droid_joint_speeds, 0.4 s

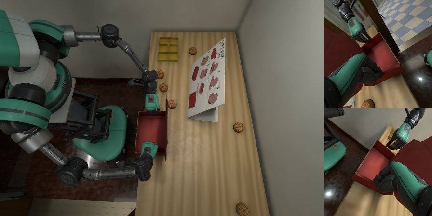R joints 42 37 -13 78 77 -98 -75, 521 -291 858, 1 0 -100, 8 100 0, 0, tips 14 39 125, 21 48 125, 4 48 124, -13 47 122, -28 49 109. L joints 84 20 -87 73 104 -56 -45, 528 -57 864, 0 -1 -100, -1 100 -1, 0, tips 14 -41 124, 21 -49 125, 4 -49 125, -13 -51 122, -27 -53 109. Torso joints 241. Base. Camera 622 -431 1758, -3 40 -92, 100 -1 -3

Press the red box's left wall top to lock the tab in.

[0.00, 0.00, 0.00, -0.01, 0.00, 0.00, 0.00, 1.00, 0.000, 0.000, 0.000, 0.000, 0.000, 0.000, 0.000, 0.000, 0.000, 0.000, 0.000, 0.000, 0.000, 0.000, 0.000, -0.05, -0.02, 0.00, -0.04, -0.02, 0.03, -0.04, 1.00, -0.001, 0.005, 0.000, 0.000, -0.006, -0.001, 0.003, -0.001, 0.000, 0.000, 0.000, 0.000, 0.000, 0.000, 0.000, 0.000, 0.000, 0.000, 0.000]
